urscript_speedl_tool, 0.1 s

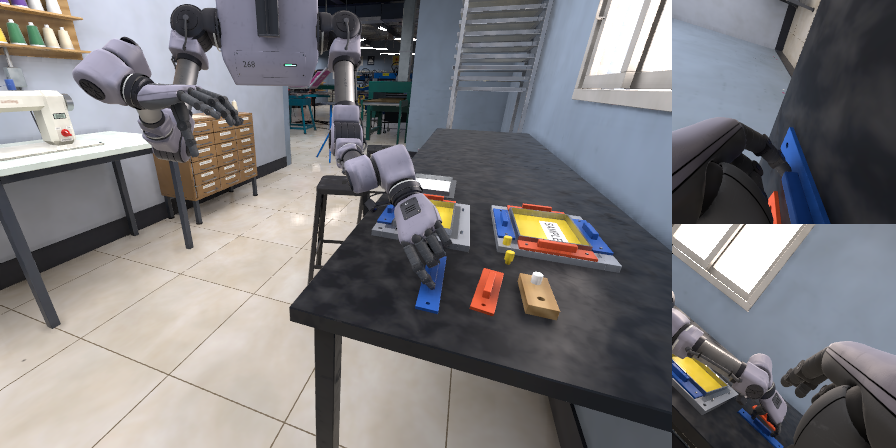R -243 99 658, 56 83 -5, 82 -56 -8, 96, tips 15 -12 123, 26 105 124, 5 106 125, -16 106 122, -40 102 103. L 185 308 500, 56 80 -23, 28 7 96, 45, tips 15 -5 124, 24 -87 125, 5 -44 74, -11 -40 66, -27 -38 59. Base. Camera 1132, 1 40 92, 100 -2 0

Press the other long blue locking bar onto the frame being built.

speedl(in_tool([0.000, 0.000, 0.000, 0.00, 0.00, 0.00]), a=5) # right
rq_move(0) # right
set_thumb([0.000, 0.000, 0.000]) # right
set_index([0.000, 0.000, 0.000]) # right
set_middle([0.000, 0.000, 0.000]) # right
set_ring([0.000, 0.000, 0.000]) # right
set_little([0.000, 0.000, 0.000]) # right
speedl(in_tool([0.000, 0.000, 0.000, 0.00, 0.00, 0.00]), a=5) # left
rq_move(182) # left
set_thumb([0.008, -0.102, -0.020]) # left
set_index([-0.010, 0.103, -0.025]) # left
set_middle([0.000, 0.000, -0.010]) # left
set_ring([0.000, 0.000, -0.010]) # left
set_little([0.000, 0.000, -0.011]) # left
set_base([0.000, 0.000, 0.00])
